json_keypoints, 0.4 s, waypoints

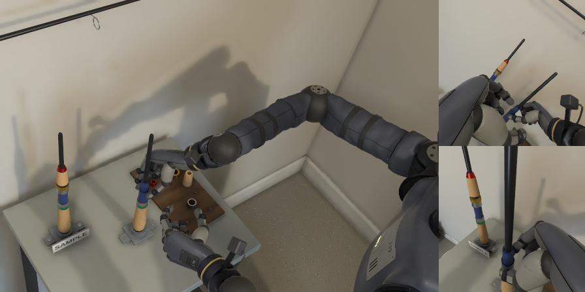R 656 30 189, 18 53 -83, 96 -27 4, 9, tips 17 29 124, 16 62 126, 6 45 63, -10 43 56, -22 41 51. L 528 119 306, 37 -89 -25, -92 -38 0, 27, tips 15 -18 125, 15 -76 125, 6 -43 74, -10 -40 66, -21 -39 60. Camera 365 773 1303, 13 -65 -75, -90 -39 18
{"right": {"points": [633.7, -34.2, 288.1, 641.5, 33.5, 188.2, 669.6, 25.6, 189.3], "thumb": [16.7, 29.1, 124.1], "index": [15.8, 61.8, 125.7], "middle": [6.3, 44.9, 62.6], "ring": [-10.1, 43.1, 55.8], "little": [-21.8, 41.5, 51.2]}, "left": {"points": [483.4, 226.7, 336.1, 506.1, 110.4, 305.8, 549.7, 128.4, 305.8], "thumb": [14.9, -17.6, 124.5], "index": [15.1, -76.1, 125.3], "middle": [6.1, -43.4, 74.4], "ring": [-9.9, -40.1, 66.1], "little": [-21.3, -39.1, 59.8]}}

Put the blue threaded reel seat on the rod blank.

{"right": {"points": [634.0, -34.1, 287.2, 637.5, 34.7, 187.1, 673.9, 24.4, 188.5], "thumb": [16.2, 22.7, 124.1], "index": [15.4, 69.6, 125.7], "middle": [6.3, 44.4, 65.1], "ring": [-10.2, 42.3, 57.7], "little": [-21.3, 41.0, 51.4]}, "left": {"points": [483.7, 226.6, 336.1, 506.3, 110.3, 305.8, 550.0, 128.4, 305.8], "thumb": [14.5, -17.4, 124.3], "index": [14.8, -76.6, 125.0], "middle": [6.0, -43.4, 74.5], "ring": [-9.8, -40.2, 66.5], "little": [-20.6, -38.7, 59.4]}}
